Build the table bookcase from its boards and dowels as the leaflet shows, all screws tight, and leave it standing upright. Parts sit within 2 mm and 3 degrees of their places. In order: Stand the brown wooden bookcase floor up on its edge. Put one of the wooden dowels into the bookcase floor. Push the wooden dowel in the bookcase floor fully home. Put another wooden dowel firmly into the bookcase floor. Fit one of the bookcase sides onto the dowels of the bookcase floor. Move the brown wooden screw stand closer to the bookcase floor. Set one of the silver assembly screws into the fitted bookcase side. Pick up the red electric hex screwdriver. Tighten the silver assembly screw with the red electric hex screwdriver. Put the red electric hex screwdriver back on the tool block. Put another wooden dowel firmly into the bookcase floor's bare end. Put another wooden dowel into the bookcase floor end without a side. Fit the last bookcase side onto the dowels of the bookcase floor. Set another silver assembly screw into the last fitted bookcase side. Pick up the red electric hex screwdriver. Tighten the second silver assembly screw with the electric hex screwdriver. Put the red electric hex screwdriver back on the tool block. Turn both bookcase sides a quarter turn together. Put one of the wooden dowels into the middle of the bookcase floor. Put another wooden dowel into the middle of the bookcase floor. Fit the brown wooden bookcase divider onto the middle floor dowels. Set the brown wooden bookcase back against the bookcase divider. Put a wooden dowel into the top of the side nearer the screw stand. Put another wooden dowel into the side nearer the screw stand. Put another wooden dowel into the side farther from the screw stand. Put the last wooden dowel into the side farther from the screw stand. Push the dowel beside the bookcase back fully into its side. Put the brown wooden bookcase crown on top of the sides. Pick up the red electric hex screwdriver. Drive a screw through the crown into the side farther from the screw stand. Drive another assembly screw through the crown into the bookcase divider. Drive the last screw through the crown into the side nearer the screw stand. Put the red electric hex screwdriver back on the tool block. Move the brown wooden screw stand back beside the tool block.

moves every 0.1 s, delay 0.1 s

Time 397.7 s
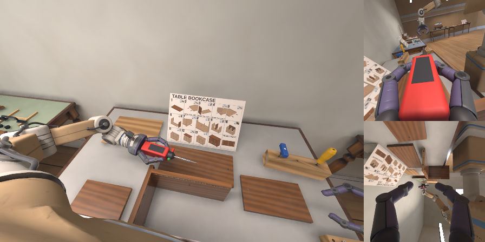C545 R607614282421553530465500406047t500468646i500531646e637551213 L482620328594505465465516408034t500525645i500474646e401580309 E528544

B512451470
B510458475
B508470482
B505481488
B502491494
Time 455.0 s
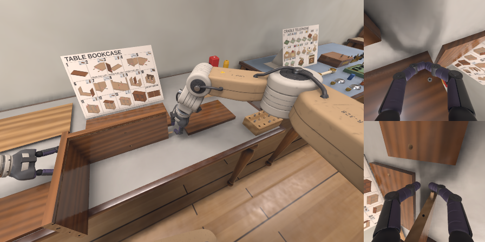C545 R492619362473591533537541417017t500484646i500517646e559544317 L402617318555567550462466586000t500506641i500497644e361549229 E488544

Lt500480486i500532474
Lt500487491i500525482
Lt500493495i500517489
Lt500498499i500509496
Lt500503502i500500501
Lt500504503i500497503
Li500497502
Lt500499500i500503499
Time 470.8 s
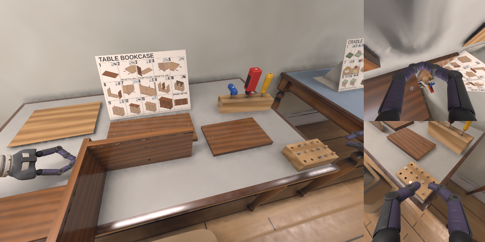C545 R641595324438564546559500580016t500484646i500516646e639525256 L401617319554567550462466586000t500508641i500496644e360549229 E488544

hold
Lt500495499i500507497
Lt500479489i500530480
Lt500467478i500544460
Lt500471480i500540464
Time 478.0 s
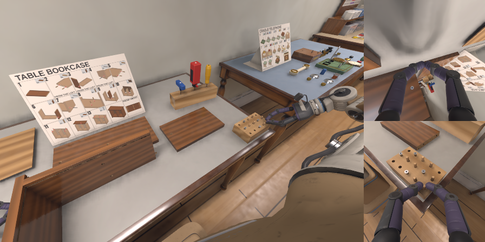C545 R599613367426564521527500596003t500490646i500509646e620539308 L376617280534567566435466568000t500508645i500495647e369549182 E468544

hold
Rt500506498i500491497
hold
hold
hold
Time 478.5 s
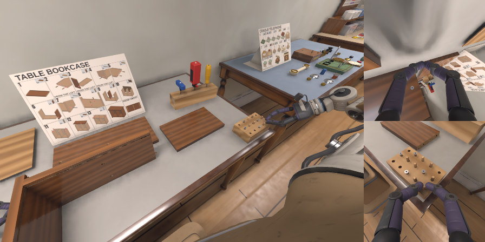C545 R599613367426564521527500596003t500490646i500509646e620539308 L376617280534567566435466568000t500508645i500495647e369549182 E468544

hold
hold
hold
hold
hold
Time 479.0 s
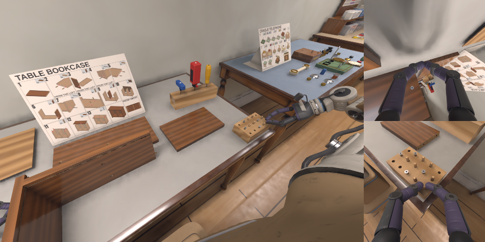C545 R599612367426564521527500596003t500490646i500509646e620539308 L376617280534567566435466568000t500508645i500495647e369549182 E468544

hold
hold
hold
hold
hold
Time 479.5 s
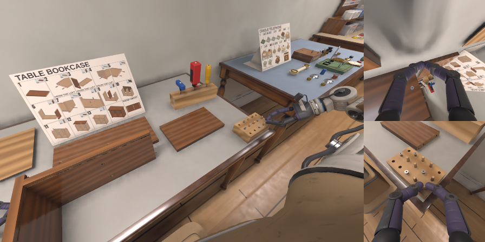C545 R599612367426564521527500596003t500490646i500509646e620539308 L376617280534567566435466568000t500508645i500495647e369549182 E468544

hold
hold
hold
hold
hold
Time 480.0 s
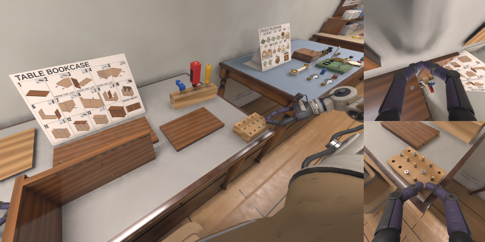C545 R599612367426564521527500596003t500490646i500509646e620539308 L376617280534567566435466568000t500508645i500495647e369549182 E468544

hold
hold
hold
hold
hold
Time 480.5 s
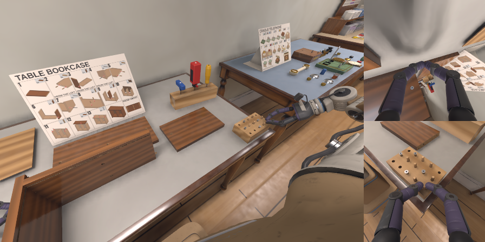C545 R599612367426564521527500596003t500490646i500509646e620539308 L376617280534567566435466568000t500508645i500495647e369549182 E468544

hold
hold
hold
hold
hold
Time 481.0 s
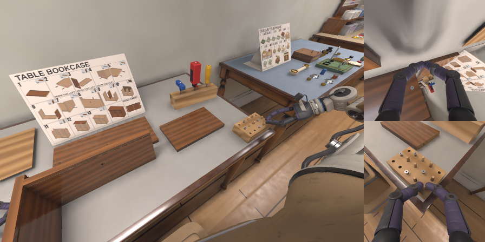C545 R599612367426564521527500596003t500490646i500509646e620539308 L376617280534567566435466568000t500508645i500495647e369549182 E468544

hold
hold
hold
hold
hold
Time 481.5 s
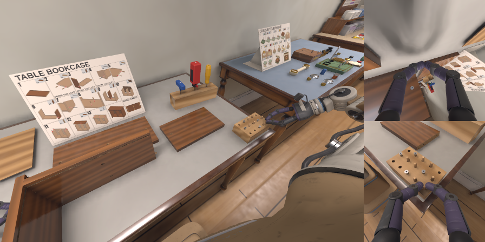C545 R599612367426564521527500596003t500490646i500509646e620539308 L376617280534567566435466568000t500508645i500495647e369549182 E468544

Lt500499499
hold
hold
hold
hold
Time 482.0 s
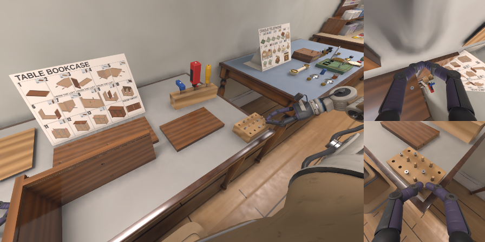C545 R599612367426564521527500596003t500490646i500509646e620539308 L376617280534567566435466568000t500509644i500495647e369549182 E468544

hold
hold
Lt500498500
hold
hold
